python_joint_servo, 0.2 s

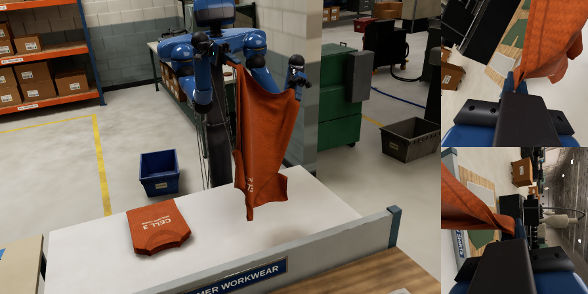R joints 3 75 98 26 -104 -92, 706 -153 1661, 86 38 -33, 31 12 94, 7. L joints 3 49 114 29 -109 -62, 669 144 1445, 73 -42 -54, -68 -32 -66, 7. Torso joints 817. Base. Camera 2053 -688 2022, -85 28 -45, 35 94 -8
right.servo_j([0.050, 1.313, 1.716, 0.446, -1.808, -1.613])
right.gripper.move(0.007)
left.servo_j([0.052, 0.864, 1.986, 0.500, -1.895, -1.076])
left.gripper.move(0.007)
torso.move(0.817)
base.move(0.000, 0.000, 0.000)

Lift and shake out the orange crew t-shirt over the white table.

right.servo_j([0.031, 1.296, 1.745, 0.355, -1.825, -1.598])
right.gripper.move(0.000)
left.servo_j([0.052, 0.918, 1.982, 0.416, -1.917, -1.158])
left.gripper.move(0.000)
